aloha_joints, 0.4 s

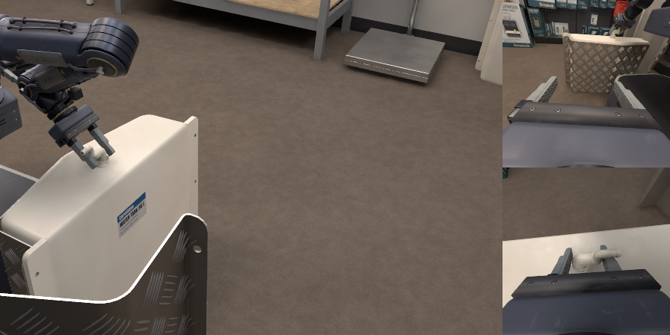R joints 81 65 30 149 30 -104 171, 165 -430 467, 2 -71 -70, -100 -1 -3, 53. L joints 28 84 13 68 33 74 36, 470 71 437, -22 -96 -18, -98 22 0, 110. Torso joints 201. Camera -693 -1200 1198, 76 33 -56, 43 -90 5
[0.489, 1.459, 0.220, 1.180, 0.582, 1.294, 0.625, 1.00, 1.414, 1.133, 0.520, 2.597, 0.515, -1.812, 2.980, 0.48, 0.201]

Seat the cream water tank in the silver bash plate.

[0.489, 1.456, 0.220, 1.183, 0.582, 1.293, 0.625, 1.00, 1.416, 1.135, 0.517, 2.585, 0.526, -1.798, 2.971, 1.00, 0.201]
